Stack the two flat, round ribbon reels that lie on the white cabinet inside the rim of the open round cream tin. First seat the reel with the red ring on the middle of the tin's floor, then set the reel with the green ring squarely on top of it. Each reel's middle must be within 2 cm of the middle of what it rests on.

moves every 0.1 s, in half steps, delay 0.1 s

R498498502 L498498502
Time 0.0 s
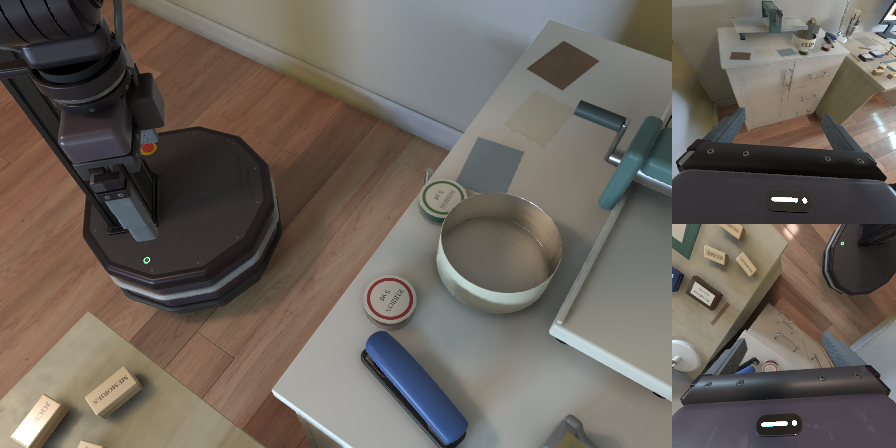C556 R449607335500600500481500598110e406477353 L472614506546549426416497446110e382549596

R498502502 L498504502
R496514501e500518500 L498516500e502518500
R496530501e500534500 L496532501e500534500
R498544502e502544500 L497542503e500544498
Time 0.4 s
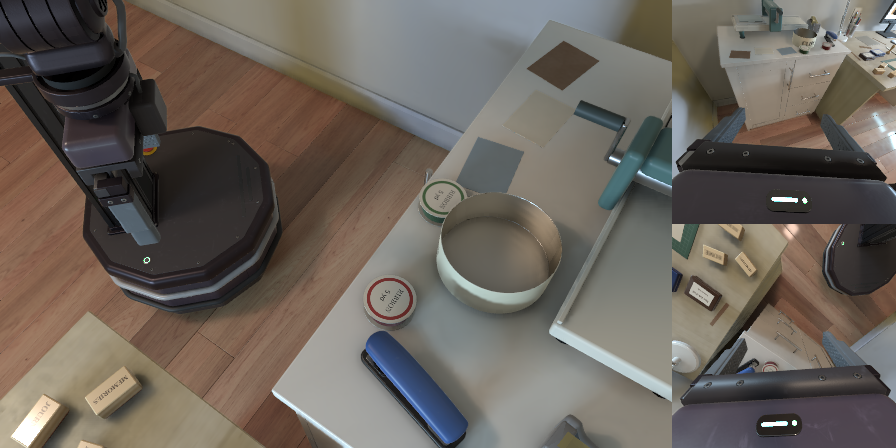C556 R449611335500600500481500598110e406481353 L472618506546549426416497446110e382553595

R498552502e505550495 L498552502e502548498
R496546501e502546498 L498548500e502546498
R498540500e500542500 L498540500e502542500
R498538500e500542500 L497538503e500542500
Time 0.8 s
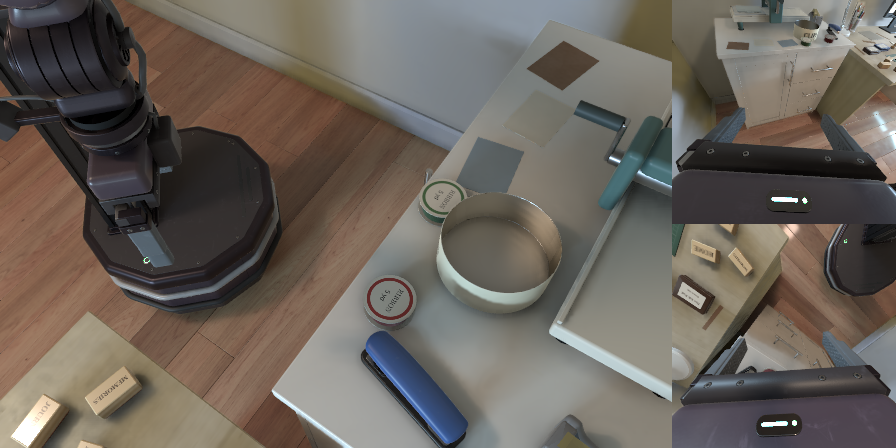C556 R449622335500600500481500598110e406491352 L473628506546549426416497446110e383562595

R497540503e500542500 L497540503e500542500
R497538503e500542500 L498540500e502542500
R498534502e500538500 L498536500e502540500
R498524500e497530505 L498524502e500534502
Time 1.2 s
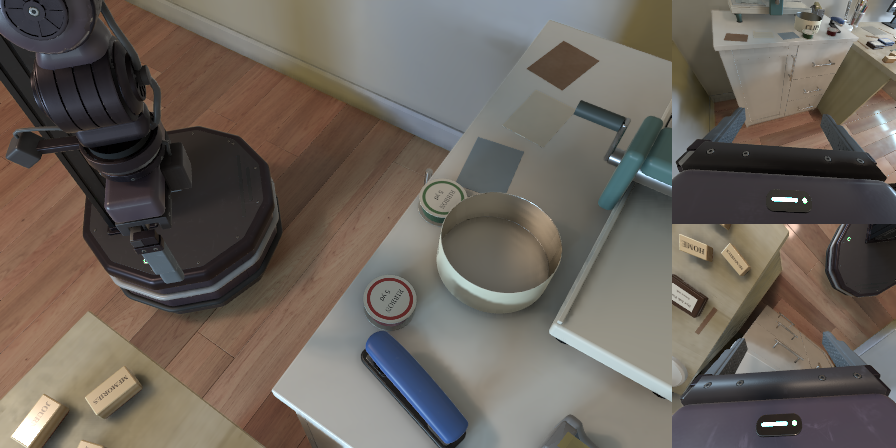C556 R449630335500600500481500598110e406500352 L472637506546549426416497446110e382572595

Re497516505 L498510502
hold
hold
hold
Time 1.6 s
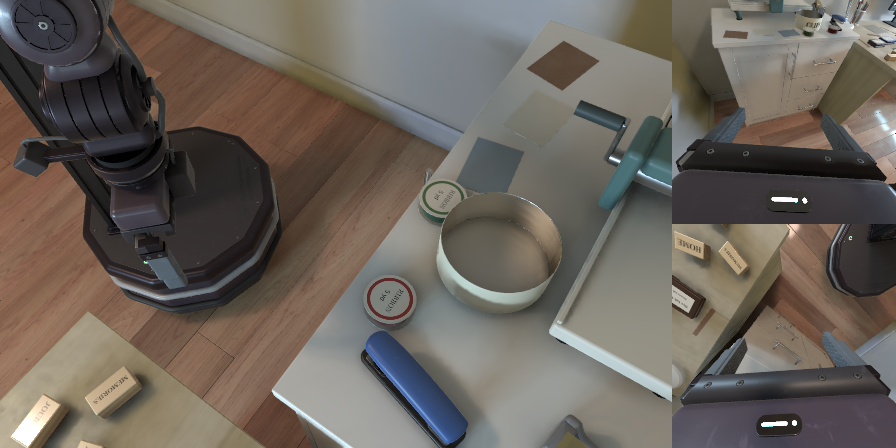C556 R449632335500600500481500598110e406502353 L472638506546549426416497446110e382574596

hold
R512502499496488501479
R525504501492476502500
R533506499491468504500
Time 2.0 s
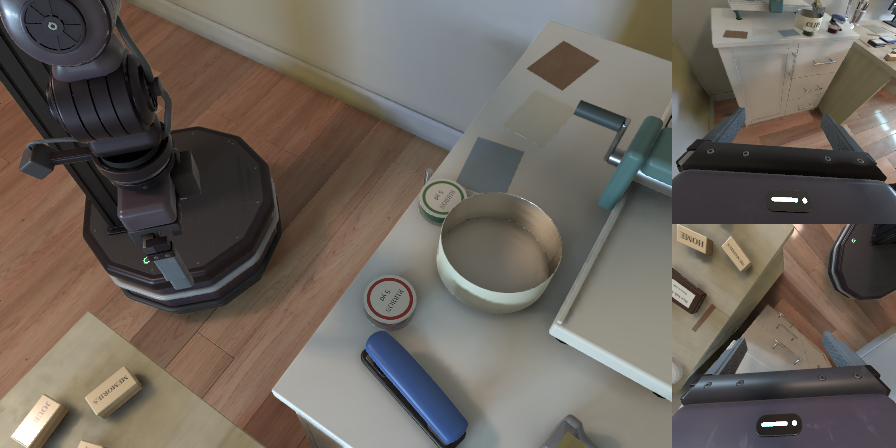C556 R452632335499600497473502596110e408503352 L472639506546549426416497446110e382574596

R536506498491466504500
R536506498489466505500
R536506498489464505500
R536506498491464504500
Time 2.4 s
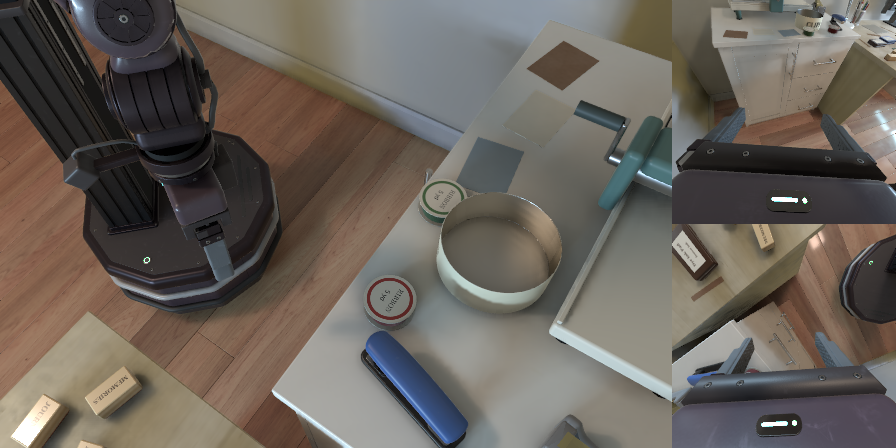C556 R461634334497599489448508585089e414508351 L473639506546549426416497446110e382574596

R536506498490464502500
R536506498488464503500
R538504498489464505500
R538504498489466505500
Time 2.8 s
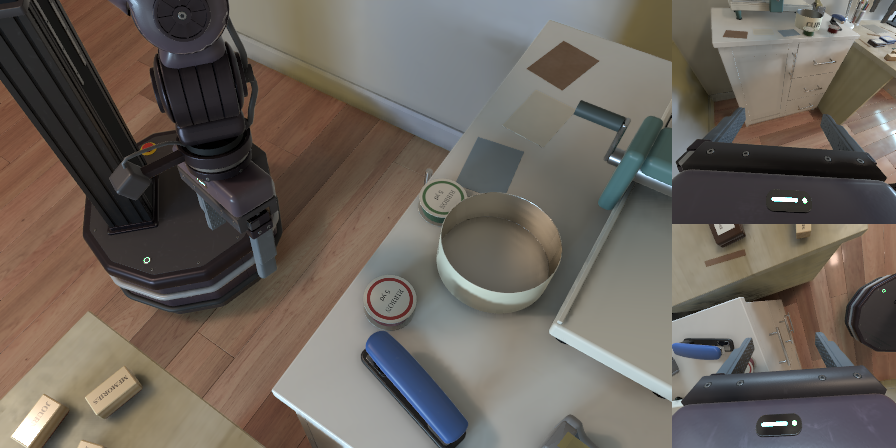C556 R469636333498598481426512567089e418513350 L472639506546549426416497446110e382574596

R538506498488466503500
R538506498490464502500
R538504498491464504500
R539504500489464505500
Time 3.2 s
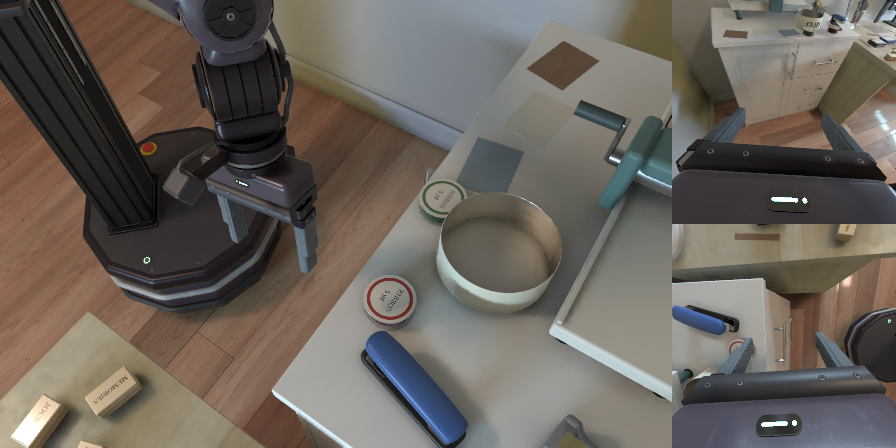C556 R480637333502596472409514540089e421521348 L473639506546549426416497446110e382574596

R537504500489466505500
R538504498490466502500
R539506500490464502500
R539506500488464503500
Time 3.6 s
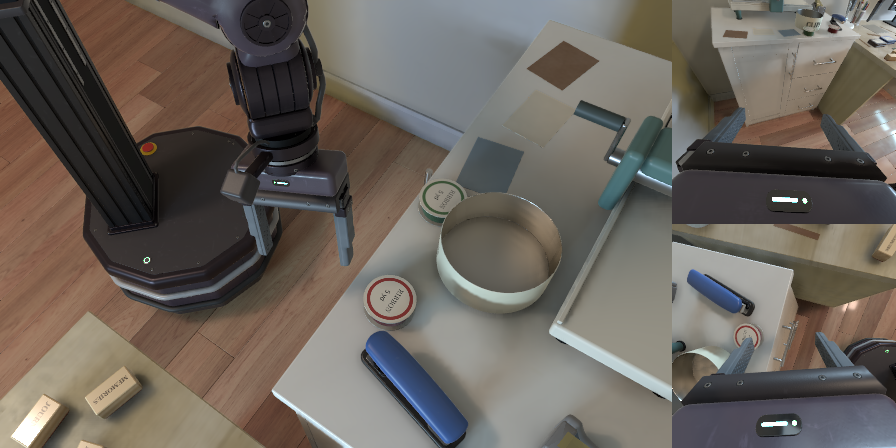C556 R488639332507594467402513516089e422530347 L473639506546549426416497446110e382574596

R538506498489464505500
R536508498489464505500
R536510498490464502500
R536512496490464502500
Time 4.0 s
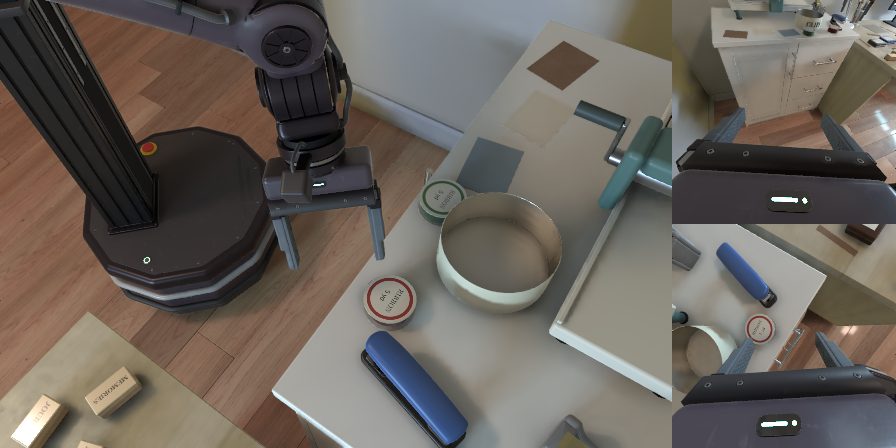C556 R498642331515591462402510485089e420546346 L473639506546549426416497446110e382574596

R534516497488464503500
R532522497489464505500
R529524493489464505500
R523526493488466503500
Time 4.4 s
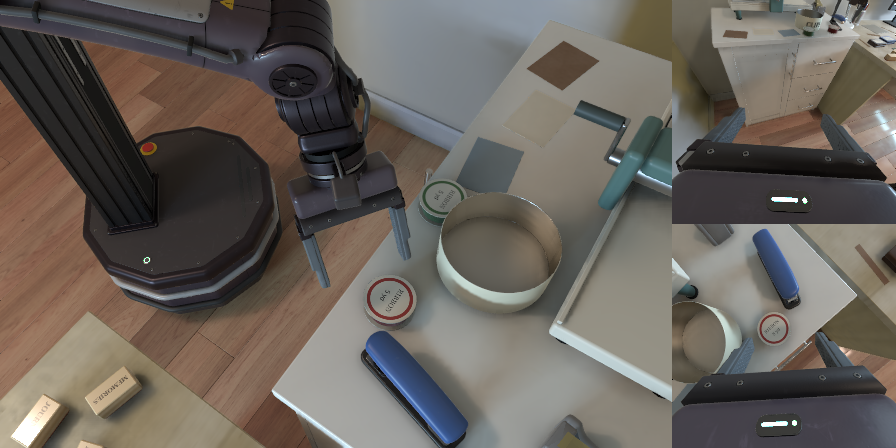C556 R504646330521589460408505461089e420555348 L473639506546549426416497446110e382574596

R517526492490468502500
R509522494492472502500
R505516497494480501500
R502508500
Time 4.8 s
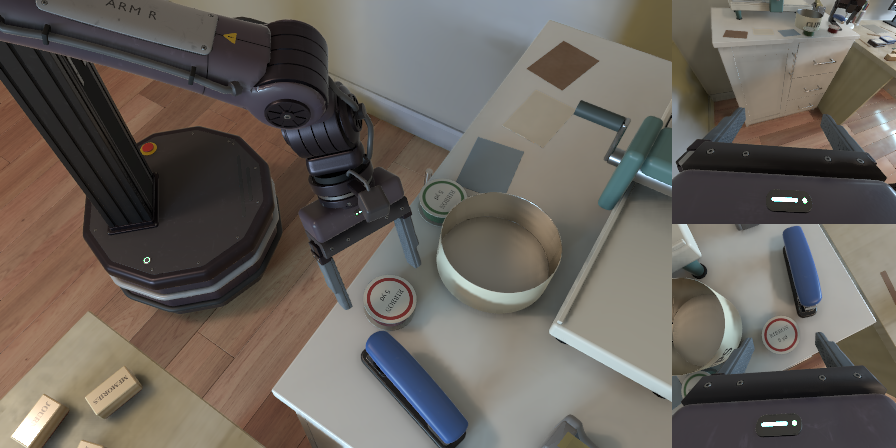C556 R507652329528587460418500443089e420556348 L473639506546549426416497446110e382574596

hold
hold
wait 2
R496496501
R495496503
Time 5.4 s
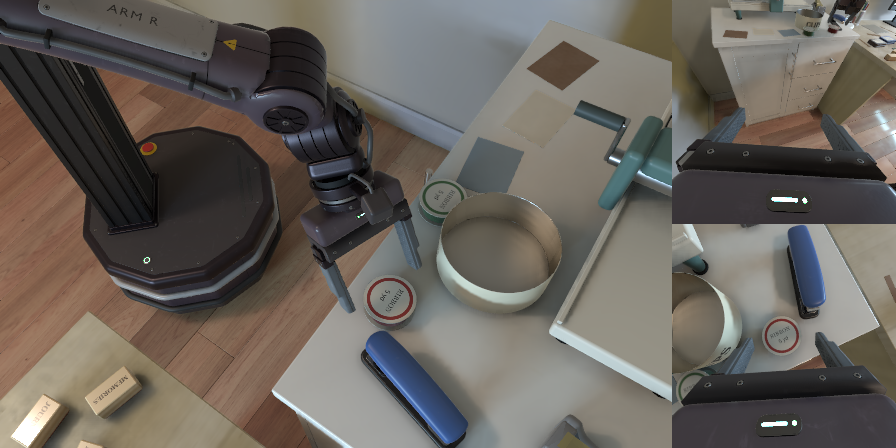C556 R508652329528587460418500443089e420557348 L473639506546549426416497446110e382574596

R495496503
R497496503500498500500
hold
hold
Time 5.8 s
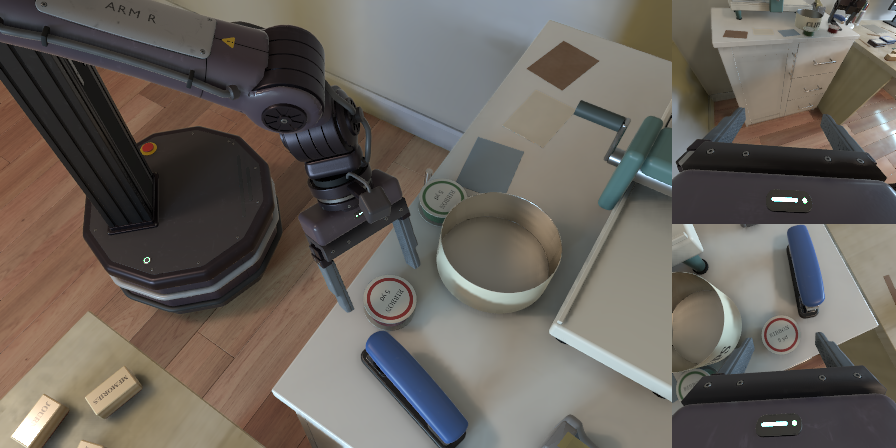C556 R507652329529587460418500442089e420556348 L473639506546549426416497446110e382574596

R505518495
R512538491500502500500
R511542493
R507534494
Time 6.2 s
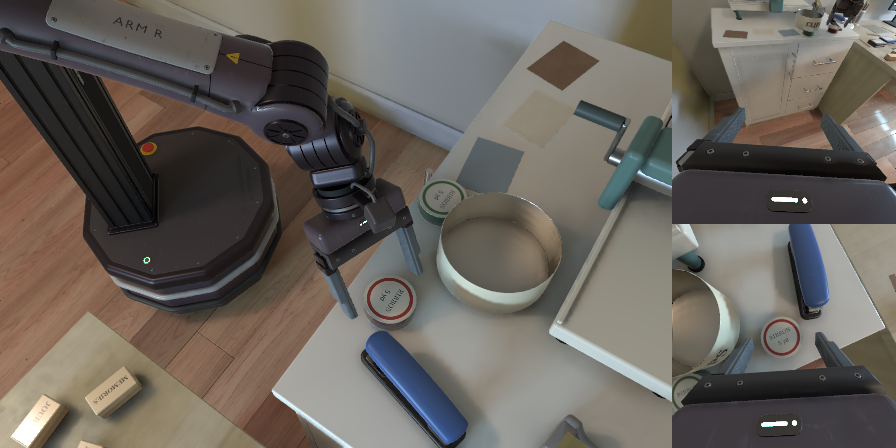C556 R509657328528587460418500443089e421563351 L472639506546549426416497446110e382574596

R501518496498500498500
hold
R497498503
R498498502500500500470
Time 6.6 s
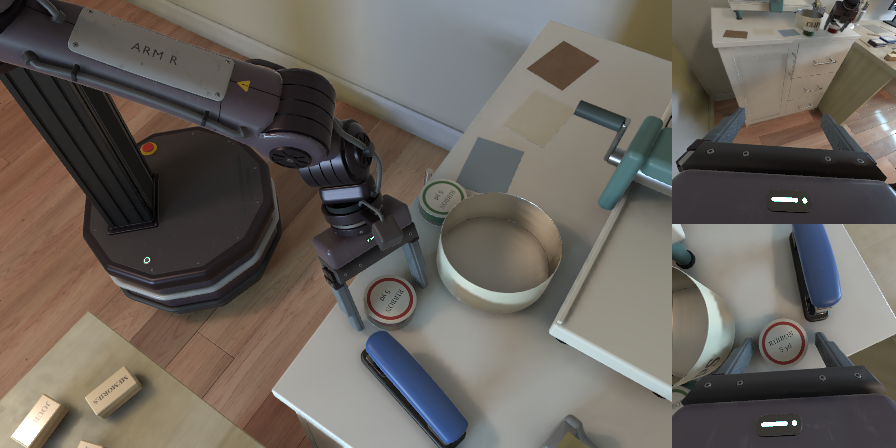C556 R510661327528587459418500443089e422566352 L473639506546549426416497446110e382574596

hold
R498496500
hold
hold
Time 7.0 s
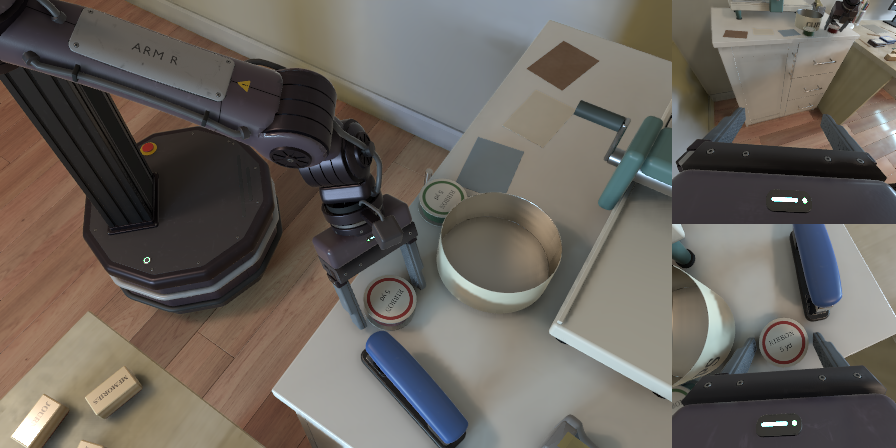C556 R510661327528587459418500443068e422566352 L473639506546549426416497446110e382574596

hold
hold
hold
R500478502
R505454505
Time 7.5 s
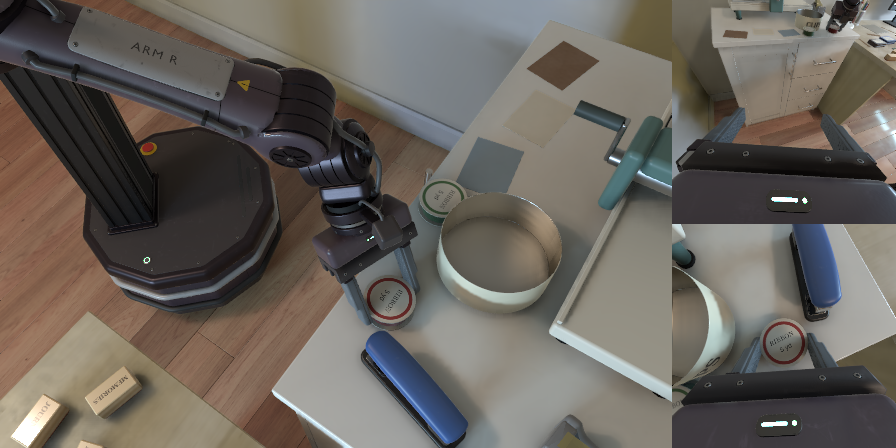C556 R511660327528587459418500443063e422565351 L473639506546549426416497446110e382574596

R514432509500498500500
R530420516500496500500
R550428524500492500500
R569446532500490500500
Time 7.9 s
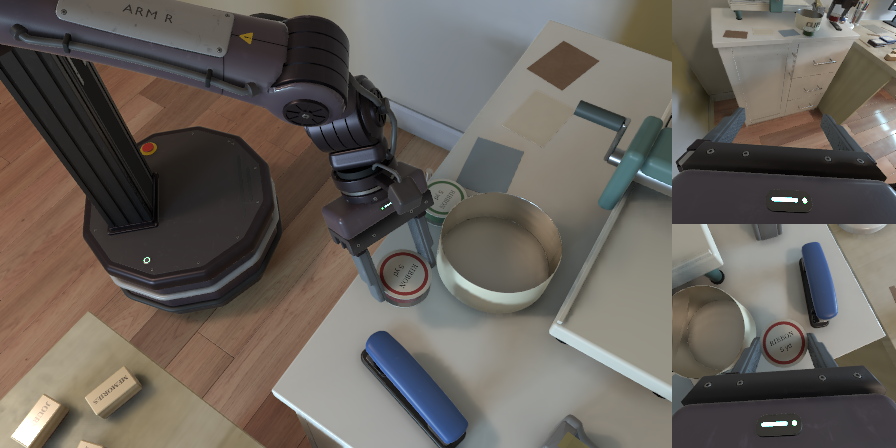C556 R518645330530587461420500440063e424561351 L472639506546549426416497446110e382574596

R582470537500490500500
R587488540500490500500
R581498539500490500500
R569504534500490498500
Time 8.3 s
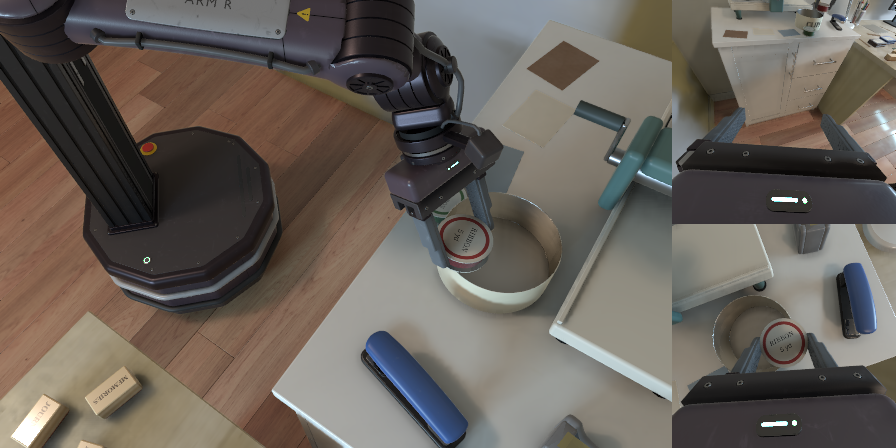C556 R536641338532587463425500434063e437569360 L473639506546549426416497446110e382574596

R550512524
R530518516500496498500
R514512509
hold
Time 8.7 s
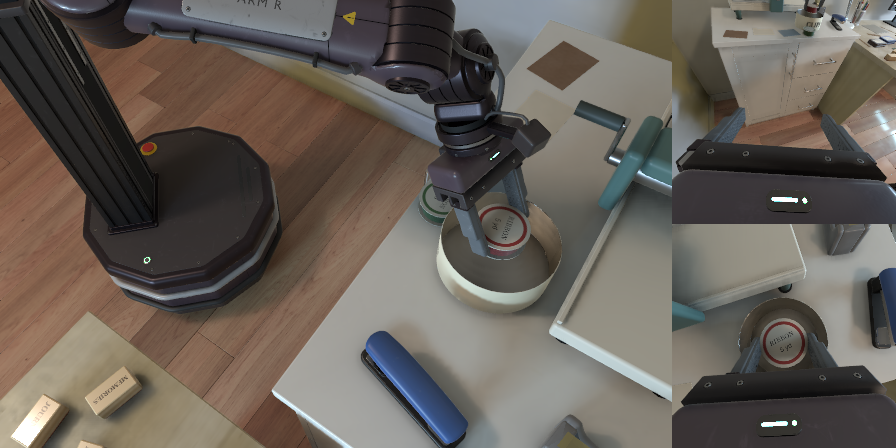C556 R544645342534587464427500431063e444572366 L473639506546549426416497446110e382574596

hold
hold
R496514501
R498532500
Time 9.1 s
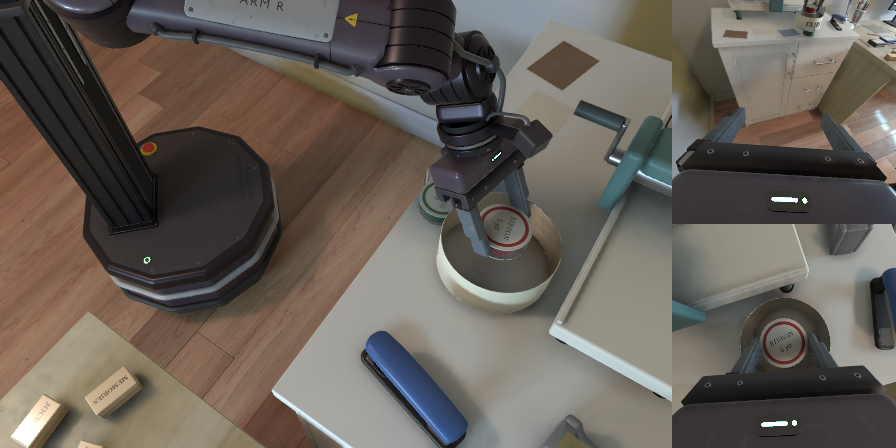C556 R544646342534587464427500431063e444572366 L472639506546549426416497446110e382574596

R500546502
R498550502498498498500
R497542503
R497530503
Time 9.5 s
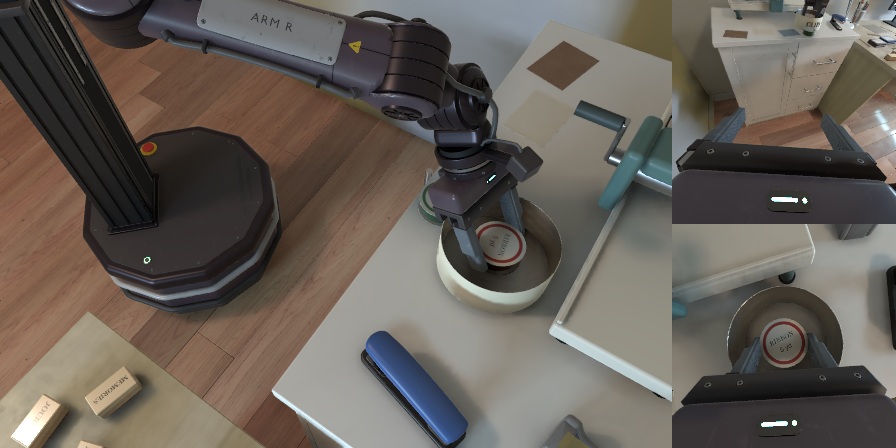C556 R545657342534587464428500431063e445575370 L473639506546549426416497446110e382574596

R496518501
R498510502500500500512
R496504501
hold
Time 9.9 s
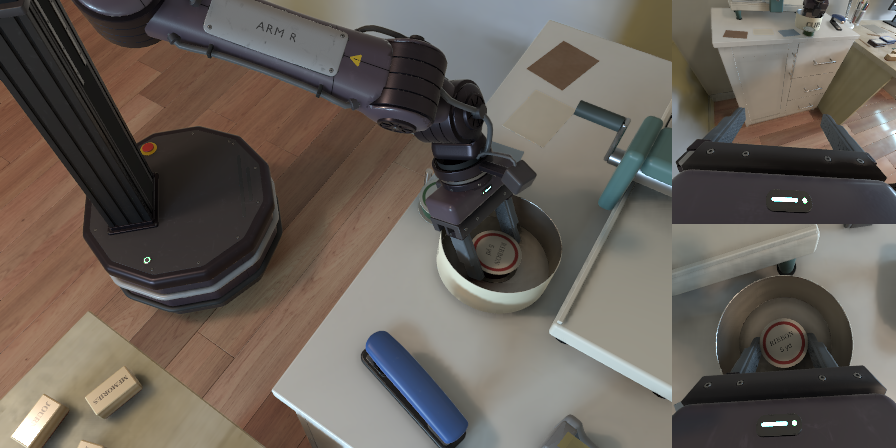C556 R545660342534587464428500431063e446576371 L473639506546549426416497446110e382574596

hold
hold
hold
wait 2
R495476505
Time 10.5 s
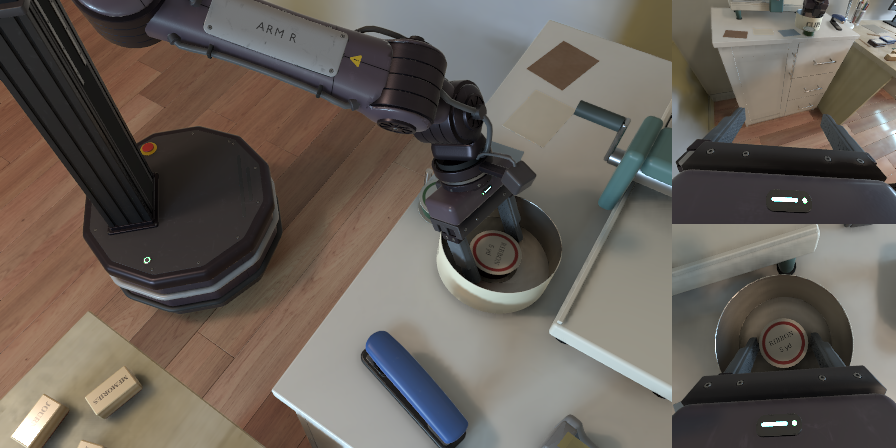C556 R545660342534587464428500431075e446576371 L473639506546549426416497446110e382574596

R490454510
R484434518500498500500
R474424528500496500515
R461432548500496500500e465490471
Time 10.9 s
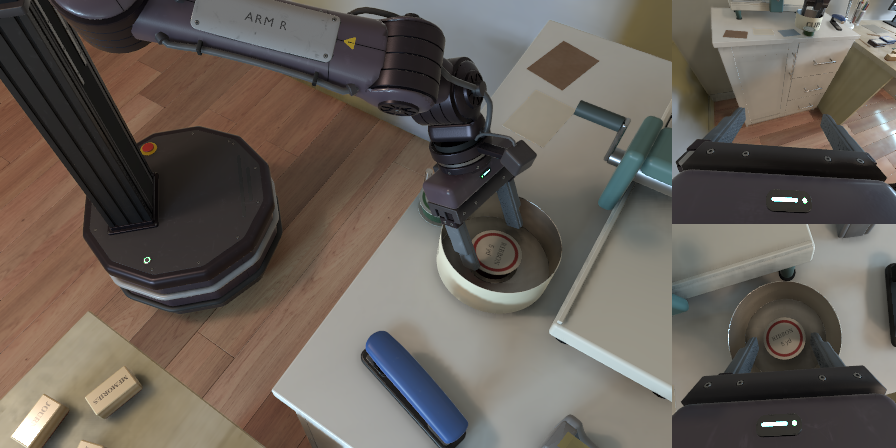C556 R542650345535587464429500430075e441573364 L473639506546549426416497446110e382574596

R451452566500494502500e464498477
R446476578502492502500
R446498578502492502500
R457526565500492500500
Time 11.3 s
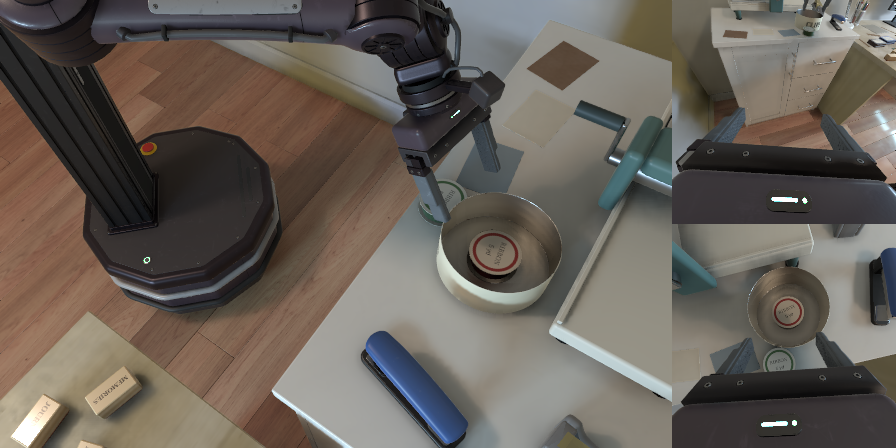C556 R532641359537587467433500426090e433572359 L472639506546549426416497446110e382574596

R474546547500494500500
R489550525502494502500
R499540506
R500522498500498500500
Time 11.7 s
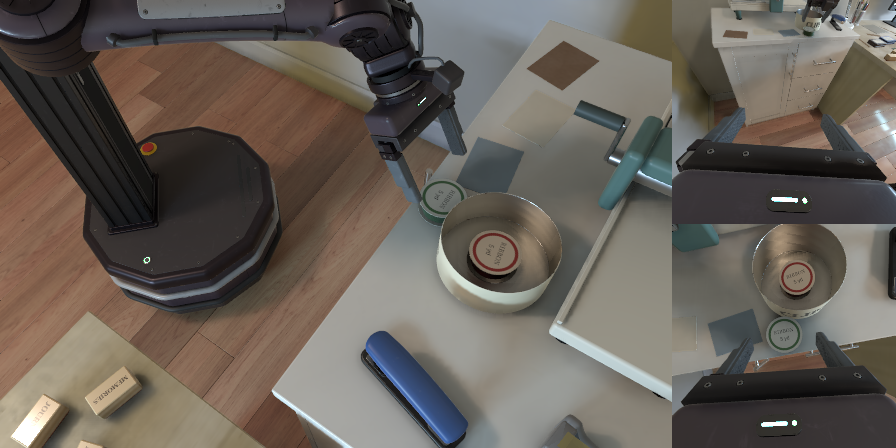C556 R528650367538587469436500423090e431574360 L473639506546549426416497446110e382574596

hold
hold
hold
R503518497
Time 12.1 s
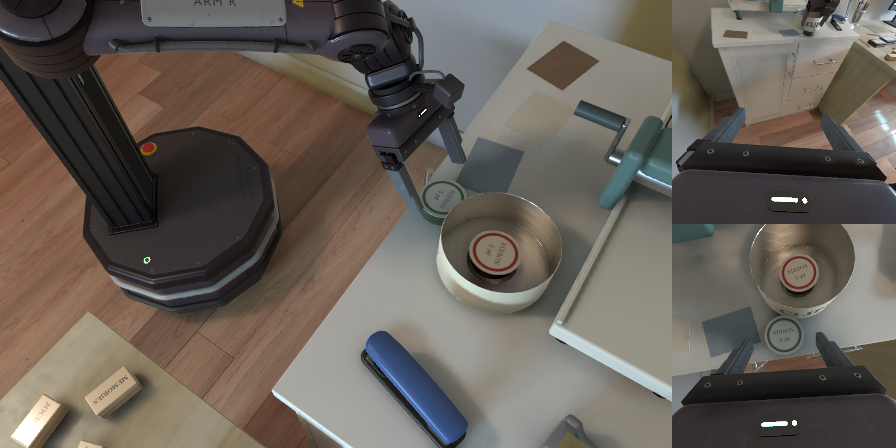C556 R528652367538587469437500423090e431575360 L472639506546549426416497446110e382574596

R508538492
R510540492
R508530492
R503516497
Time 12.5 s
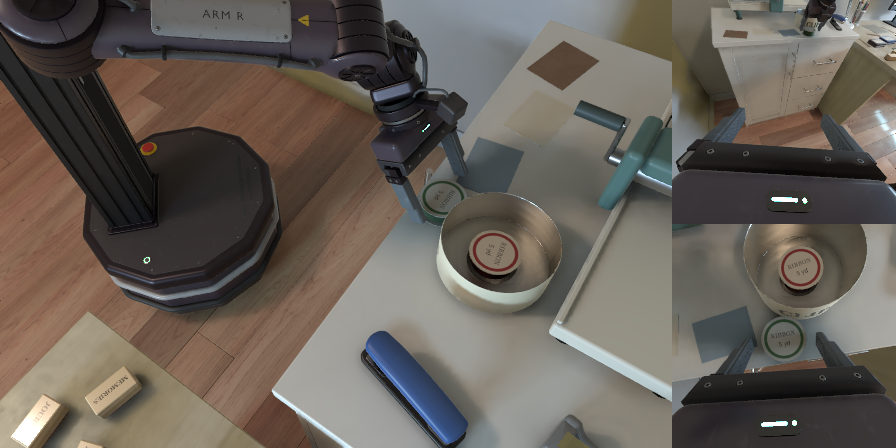C556 R530660365538587469436500423090e432577362 L473639506546549426416497446110e382574596

R498504500
hold
R496498501500500500469
hold
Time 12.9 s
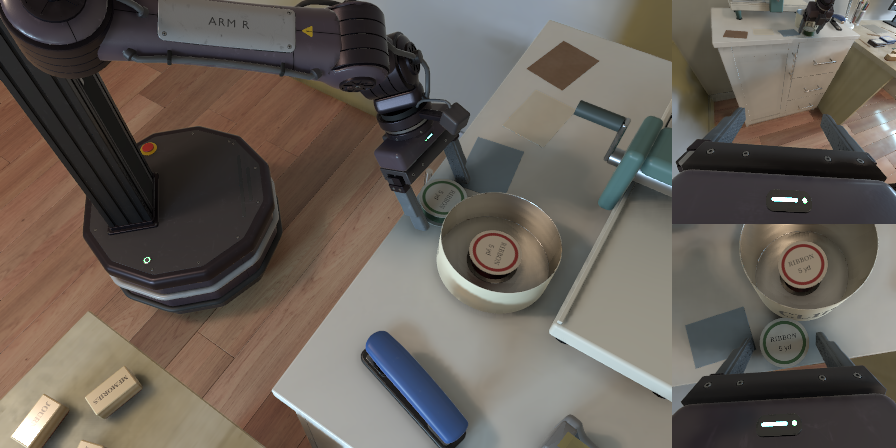C556 R530661365538587469437500423090e433578363 L472639506546549426416497446110e382574596

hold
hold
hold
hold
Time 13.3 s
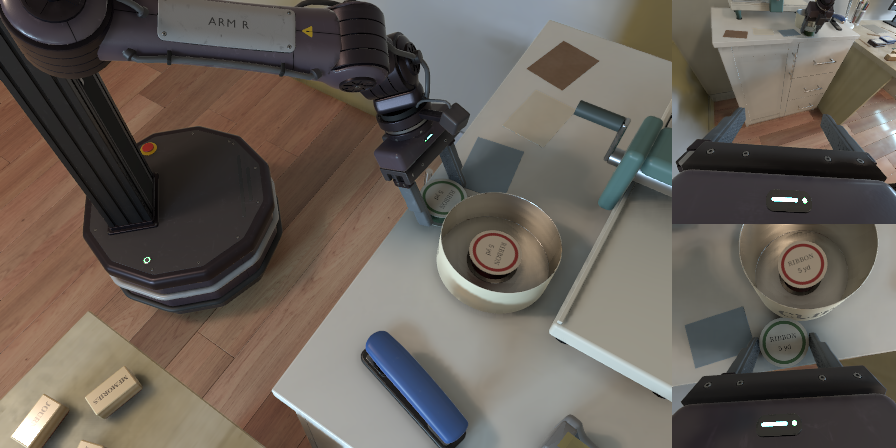C556 R530661365538587469437500423064e433578363 L473639506546549426416497446110e382574596

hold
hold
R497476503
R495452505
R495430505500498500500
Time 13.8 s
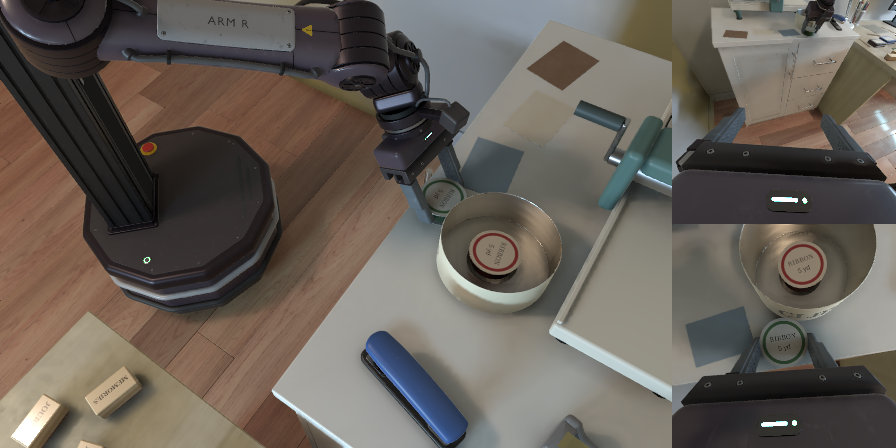C556 R530658365538587469437500423064e432576361 L473639506546549426416497446110e382574596

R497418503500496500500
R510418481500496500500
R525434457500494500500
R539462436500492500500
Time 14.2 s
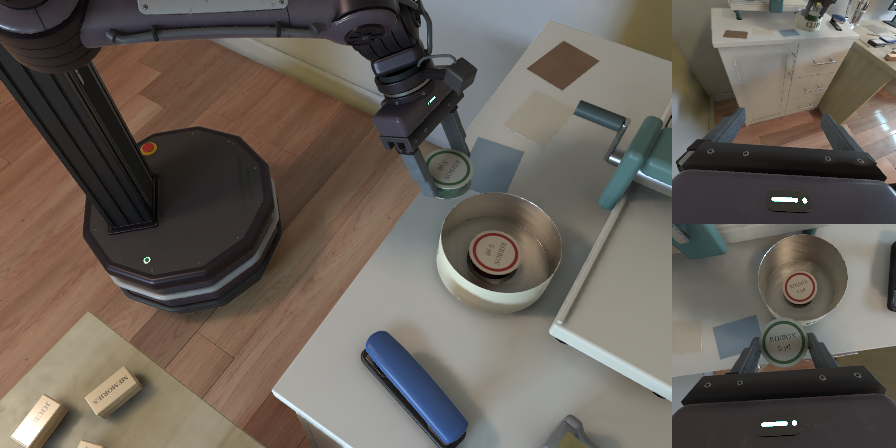C556 R532642363539587470439500421065e433570358 L472639506546549426416497446110e382574596

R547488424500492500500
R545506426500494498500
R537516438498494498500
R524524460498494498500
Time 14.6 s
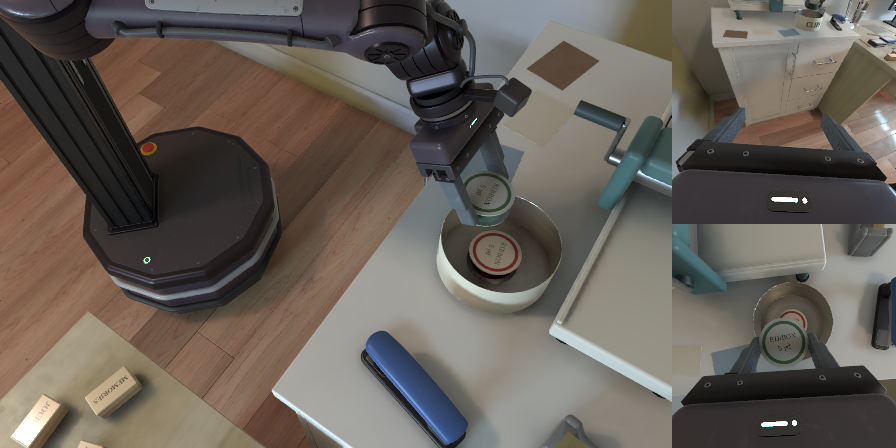C556 R542640347540587472443500418066e438569361 L473639506546549426416497446110e382574596

R513524477
R504516491
hold
hold
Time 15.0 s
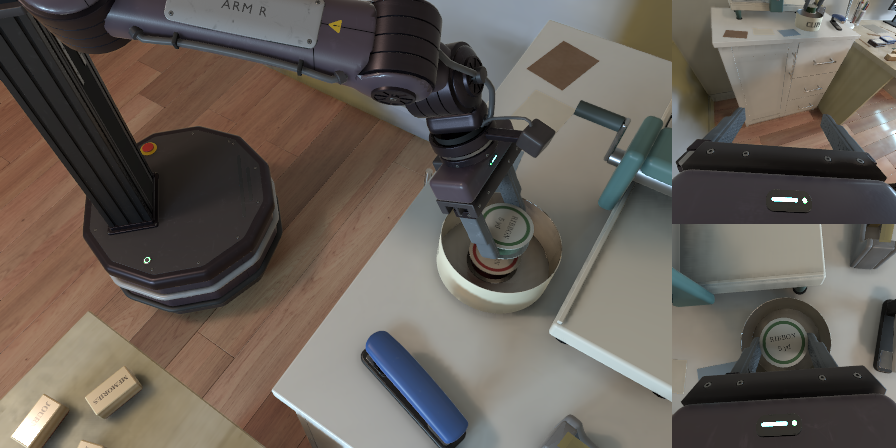C556 R545645342541587473445500417063e440570363 L473639506546549426416497446110e382574596

hold
R496514501
R496532501
R497538503500498500500
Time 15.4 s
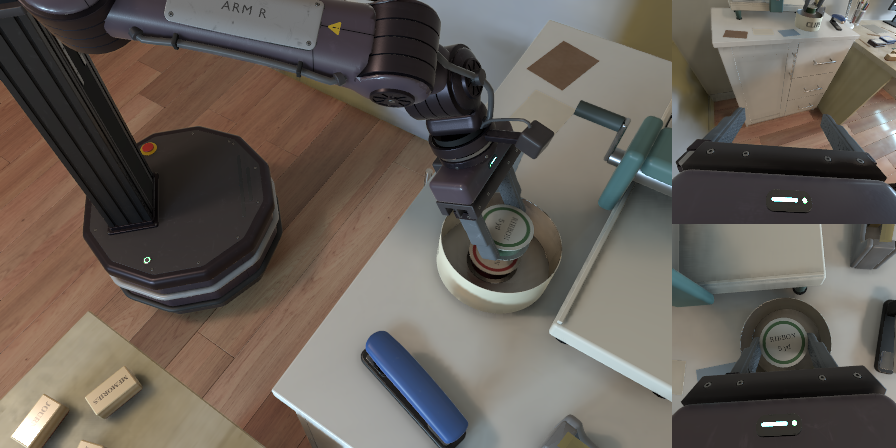C556 R545648342541587473445500417063e441572364 L472639506546549426416497446110e382574596

R497532503
R497520503500500500500
R497510503500500500512
R496502501
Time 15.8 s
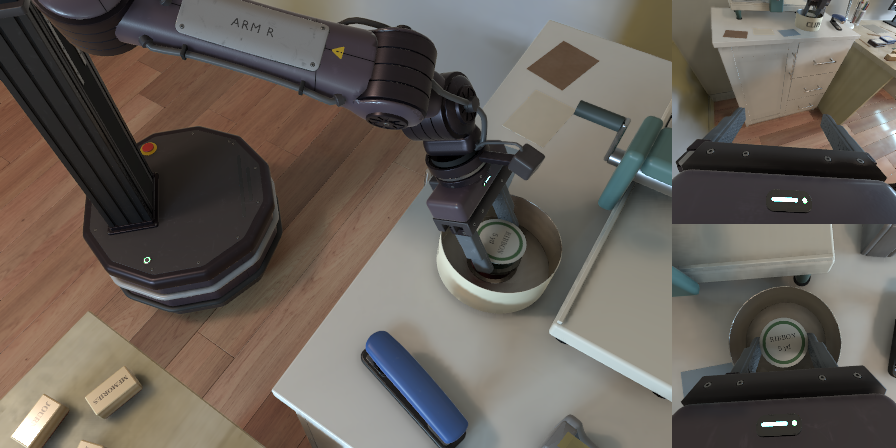C556 R545654342541587473445500416063e442573365 L473639506546549426416497446110e382574596

hold
hold
hold
hold
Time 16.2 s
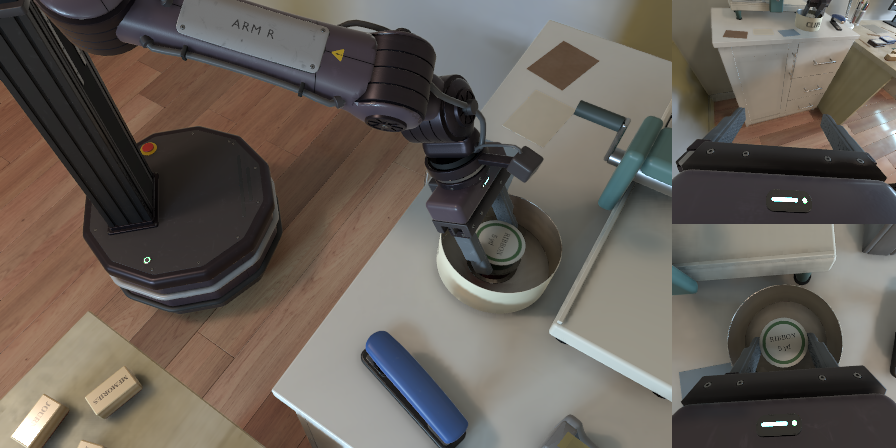C556 R544655342541587473446500416075e442573365 L473639506546549426416497446110e382574596

hold
hold
R493476506
R486452509500500500535
R478428513
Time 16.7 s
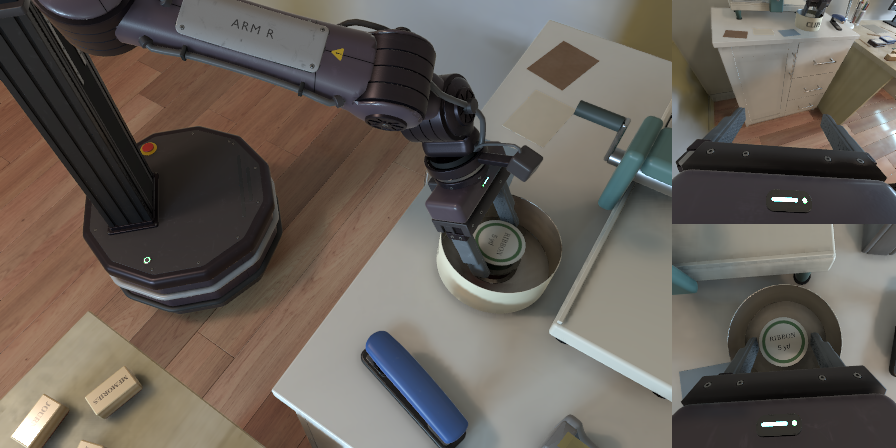C556 R544651343541587473446500416075e440572363 L473639506546549426416497446110e382574596

R473416518e475478473
R473414518
R475422516
R482434512
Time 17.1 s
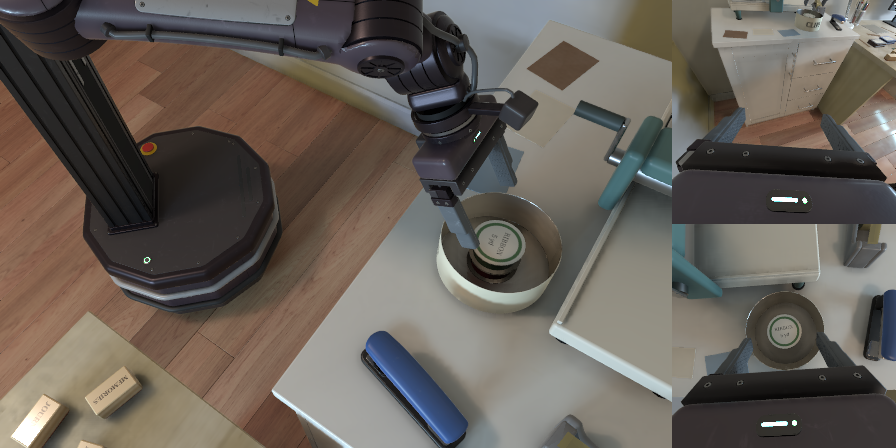C556 R539634346541587473446500416107e434565356 L472639506546549426416497446110e382574596

R486454509
R491474506
hold
hold
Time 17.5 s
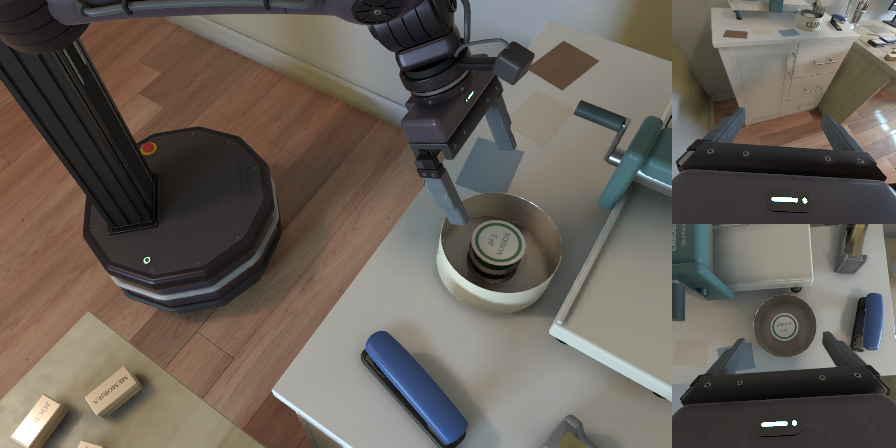C556 R536626348541587473446500416110e433563355 L473639506546549426416497446110e382574596

hold
hold
hold
hold
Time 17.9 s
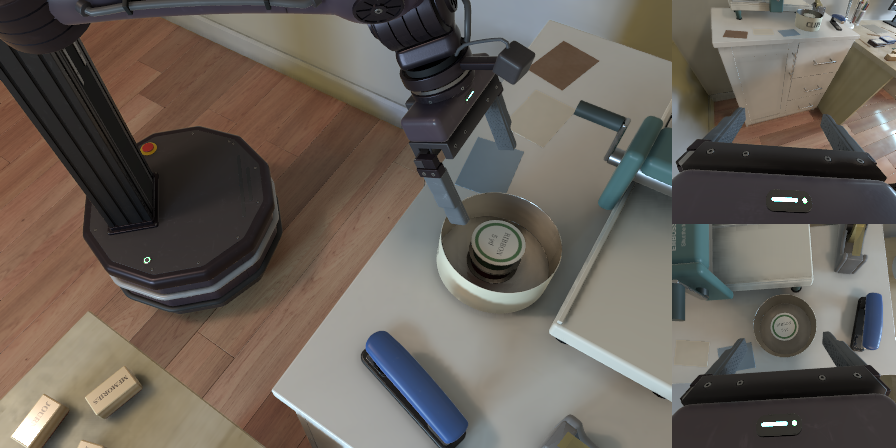C556 R537626348541587473446500416110e433563355 L473639506546549426416497446110e382574596

hold
hold
hold
hold
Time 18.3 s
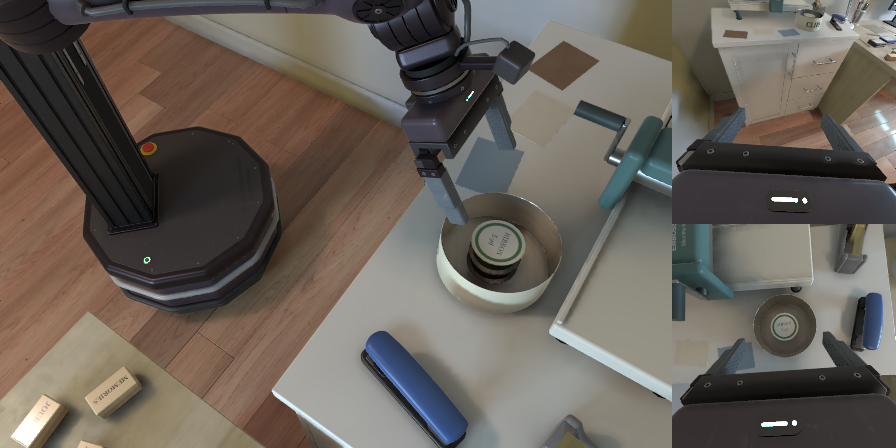C556 R537626348541587473446500416110e433563355 L473639506546549426416497446110e382574596

done
